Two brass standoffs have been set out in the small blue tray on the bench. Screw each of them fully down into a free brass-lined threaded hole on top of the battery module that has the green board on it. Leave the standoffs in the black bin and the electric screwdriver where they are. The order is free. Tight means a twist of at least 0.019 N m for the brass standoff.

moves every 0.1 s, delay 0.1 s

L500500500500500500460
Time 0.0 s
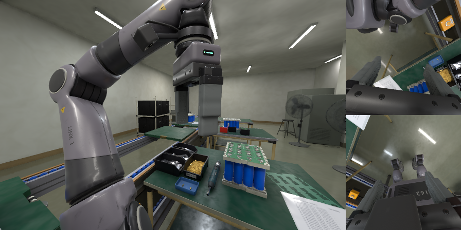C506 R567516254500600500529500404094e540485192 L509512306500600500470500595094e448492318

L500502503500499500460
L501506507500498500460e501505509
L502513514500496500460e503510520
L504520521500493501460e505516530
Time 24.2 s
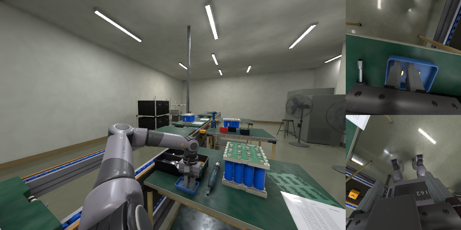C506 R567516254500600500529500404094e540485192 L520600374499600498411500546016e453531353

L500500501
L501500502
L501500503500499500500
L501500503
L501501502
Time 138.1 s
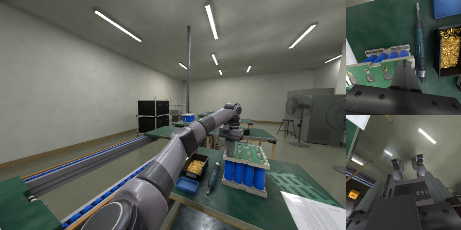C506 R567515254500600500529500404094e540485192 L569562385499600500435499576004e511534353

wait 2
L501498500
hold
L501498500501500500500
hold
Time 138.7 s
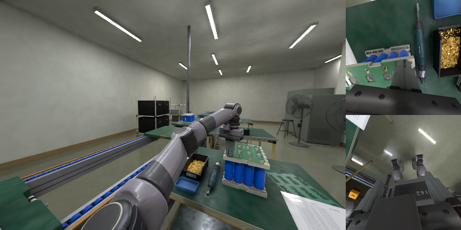C506 R567515254500600500529500404094e540485192 L569562385499600500435499576004e512534352

hold
L501498500500500499510
L501498500500500499508
hold
L500499500
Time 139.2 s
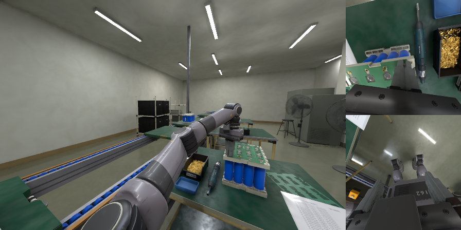C506 R567515254500600500529500404094e541485192 L569562385499600500435499576004e511534353

L500500500501488500500
L500501500501467500500e499497501
L500500500500452500500
L499500500500446500500
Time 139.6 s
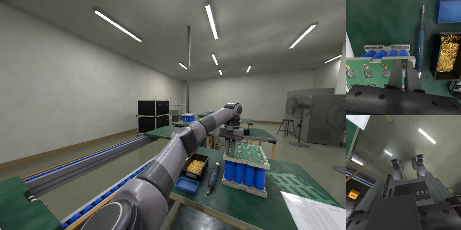C506 R567516254500600500530500404094e541485192 L569561385499600501425499566012e511534353

L499501500501446500500
L500500500501446500500
L500500500500446500500
L500500500500446500500
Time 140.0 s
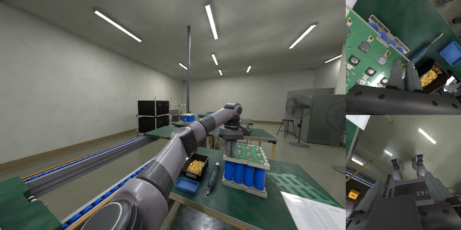C506 R567516254500600500529500404094e541485191 L569562385499600501401499484012e511534353

L500500500501446500500
L500500500501446500500
L500500500501445499500
L500500500501445499500
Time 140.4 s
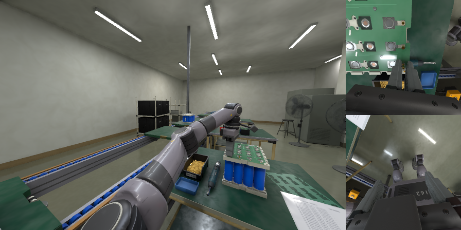C506 R567516254500600500529500404094e540485192 L569562385499600500435499424012e512534352

L500500500501446500500
L500500500501446500500
L500500500501446500500
L500500500500446500500
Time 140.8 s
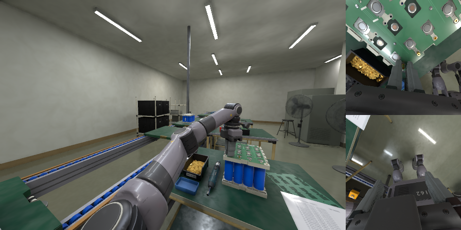C506 R567516254500600500529500404094e540485192 L569562385499600501520501402012e511535353

L500500500500446500500
L500500500501446500500
L500500500501446500500
L500500500501446500500
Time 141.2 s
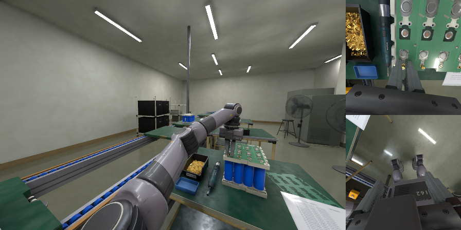C506 R567516254500600500529500404094e540485192 L569562385499600500585501447012e512535353

L500500500501446500500
L500500500501446500500
L500500500501446500500e498497499
L500500500501445500500
